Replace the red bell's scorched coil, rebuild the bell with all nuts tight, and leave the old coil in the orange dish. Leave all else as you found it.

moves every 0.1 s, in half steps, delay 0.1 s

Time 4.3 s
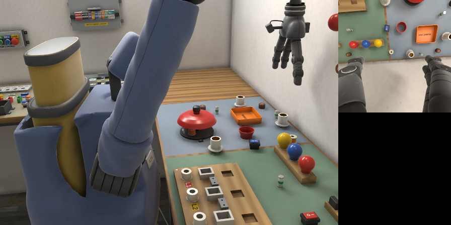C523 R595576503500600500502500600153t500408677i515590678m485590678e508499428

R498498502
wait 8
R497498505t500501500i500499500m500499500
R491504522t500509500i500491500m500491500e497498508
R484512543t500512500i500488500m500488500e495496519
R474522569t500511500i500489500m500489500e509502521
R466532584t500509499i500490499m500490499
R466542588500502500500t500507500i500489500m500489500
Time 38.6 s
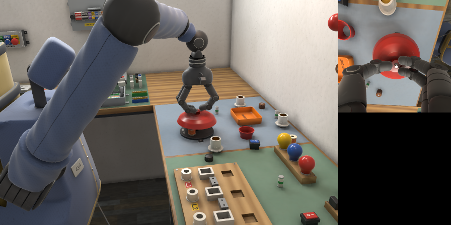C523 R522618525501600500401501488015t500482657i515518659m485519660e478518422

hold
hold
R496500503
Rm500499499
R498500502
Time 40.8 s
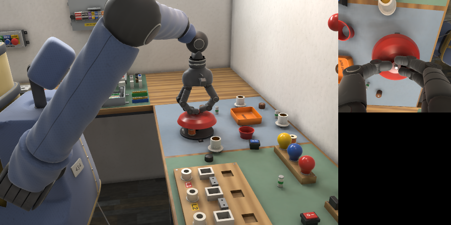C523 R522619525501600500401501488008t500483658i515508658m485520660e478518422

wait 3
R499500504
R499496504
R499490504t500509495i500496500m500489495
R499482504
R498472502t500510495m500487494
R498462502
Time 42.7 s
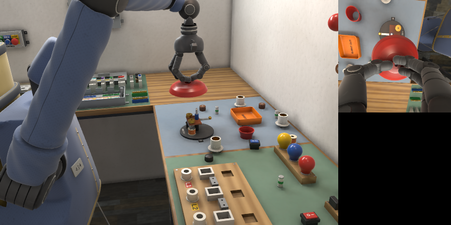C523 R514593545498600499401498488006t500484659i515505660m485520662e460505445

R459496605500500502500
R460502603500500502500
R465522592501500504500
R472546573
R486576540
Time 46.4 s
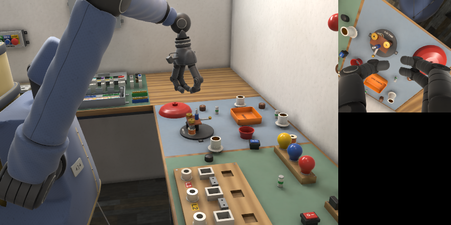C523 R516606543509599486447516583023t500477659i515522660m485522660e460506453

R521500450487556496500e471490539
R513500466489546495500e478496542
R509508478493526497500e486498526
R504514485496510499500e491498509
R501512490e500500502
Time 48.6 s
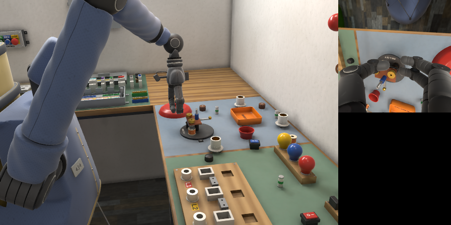C523 R504622533503597474488526596023t500477659i515522660m485522660e459506454

R515498421
R509496398e495490410
R513500391e491492412
R515504397m500495499e492496418
R508502414e491498435
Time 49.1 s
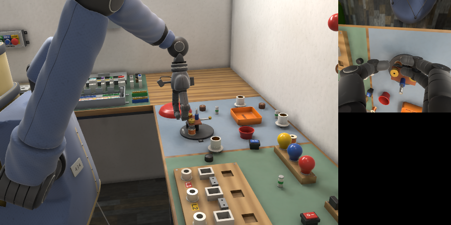C523 R508622514504597475487525596024t500477659i515522660m485524660e459504437

R493502469m500495500e495498479
R476498532m500496500e500498530
R474496585m500498500e507500574
R477496608m500501500e507504592
R482498614e508508598
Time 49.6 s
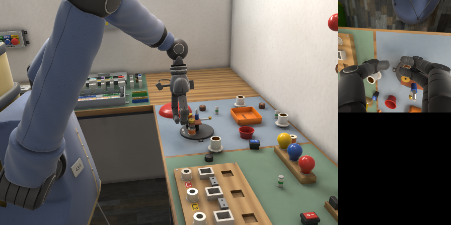C523 R506622512503597475488525596022t500477659i515522660m485520660e458504435

R487498605e509512590
R504500570e511512561
R520502527e512510525
R521500467e510500472
R515498419e504494427
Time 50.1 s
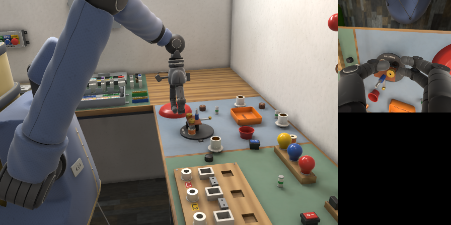C523 R506623533503596474488526596023t500477659i515522660m485522660e459506455

R509496396e499492407
R513500391m500492499e495494410
R515504397e494496416
R508502414e493498434
R493500469m500496500e495500479
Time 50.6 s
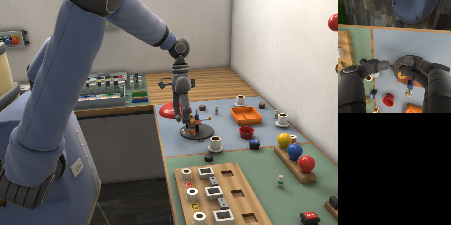C523 R508622509503597476487525596024t500477659i515522660m485524660e458504433

R476498532e498498531
R472498585m500499500e504500572
R477496608m500501500e509504592
R482498612e512508595
R489498605e509510590
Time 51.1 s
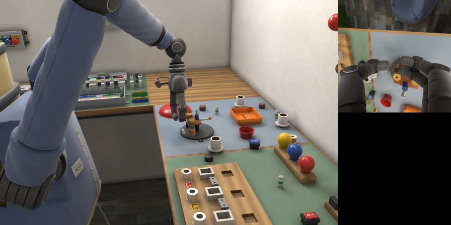C523 R505622518503597474488526596022t500477659i515522660m485521660e458504441

R504500570
R520502527
R521500467
R515498419e504494427
R509498396e497490408
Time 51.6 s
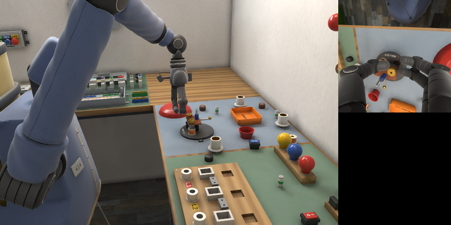C523 R507623530502596474488526596023t500477659i515522660m485522660e460506453

R512502389e495494410
R513504397m500495500e494498416
R508502414e491498435
R493500469m500495501e495498479
R476498532m500496500e498498531
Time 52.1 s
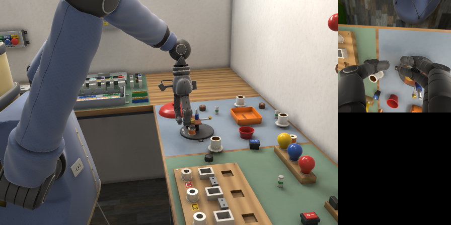C523 R509622505503597476487524596024t500477659i515522660m485524660e457504429

R474498585m500498500e505500574
R477496608m500501500e509504592
R482498614e512508595
R487498605e509512590
R504500570e509512561
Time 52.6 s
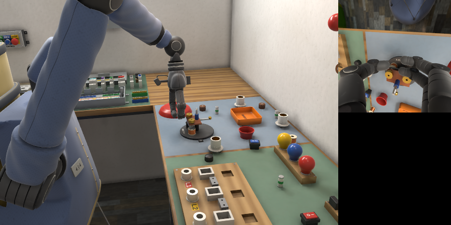C523 R504622524503597474488526596022t500477659i515522660m485521660e458504446

R520502527
R521500467
R515498419
R509496396e497490408
R513500391e491492410
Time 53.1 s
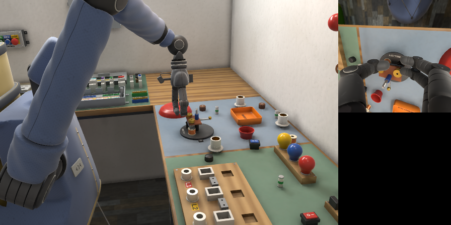C523 R507622526503597474487526596026t500477659i515522660m485528661e459505448

R515504397m500494499e492496418
R508502414e491498435
R493500469m500496500e495498479
R476498532m500497500e500498528
R474498585m500499500e506500572
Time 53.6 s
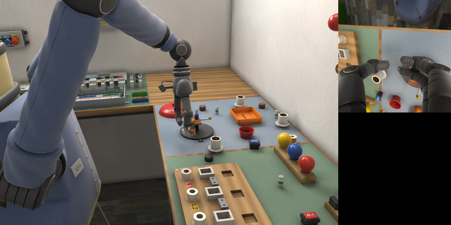C523 R508622504503597476487524596023t500477659i515522660m485521660e457504429

R477496606m500501500e509504590
R482498612e510508596
R485498605e507510588
R489498566
R496498525
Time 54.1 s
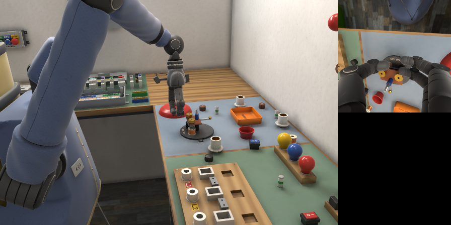C523 R503622529503596474488526596023t500477659i515522660m485521660e458504451

hold
hold
hold
R511500506
R525502504
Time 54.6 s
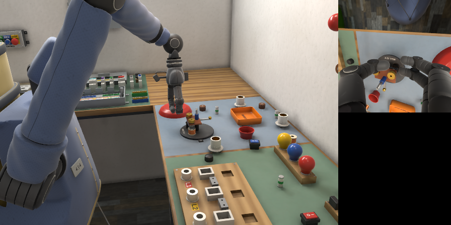C523 R503622532503597474488526596023t500477659i515522660m485521660e458505453

R523502466
R515500421e500494431
R507496396e495490412
R513500391e493492412
R515504397m500495500e494496420
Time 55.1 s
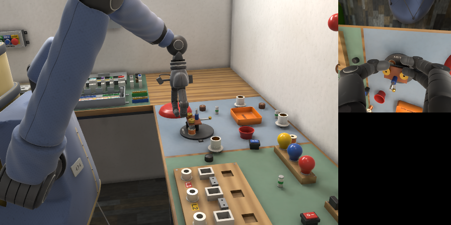C523 R507622520504597475487525596025t500477659i515522660m485526660e458504443

R508500416m500496500e489498435
R495502468m500495500e495500479
R476498532m500496500e500498528
R472496585m500498500e506500572
R477496608m500501500e509504592
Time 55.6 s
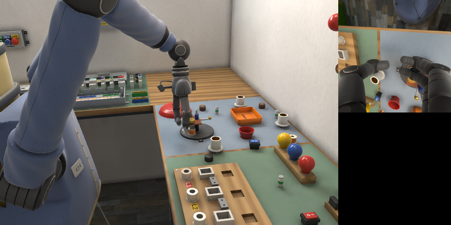C523 R507623507503597476488525596023t500477659i515522660m485521660e456503431

R484498613e510508596
R489498605e509510588
R502500570e509512561
R518502528
R521500467
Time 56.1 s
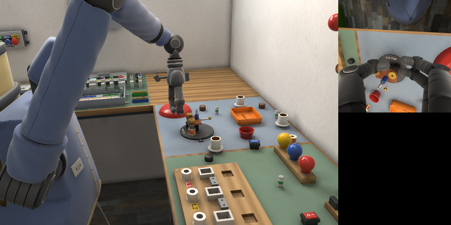C523 R504622532503596474488526596023t500477659i515522660m485522660e458505454

R517498419
R509498396e497490408
R513500391m500492499e491490410
R515504397e492496418
R508502416e491498435
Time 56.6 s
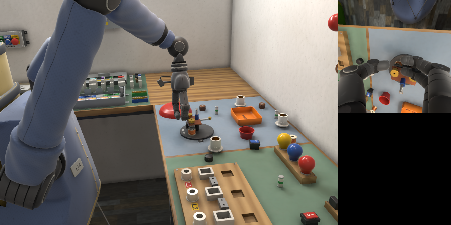C523 R508622514503597475487525596024t500477659i515522660m485524660e457504438

R493500469m500496500
R476498532
R474498583m500499500
R479496606m500501500e507502590
R482496614e506506596
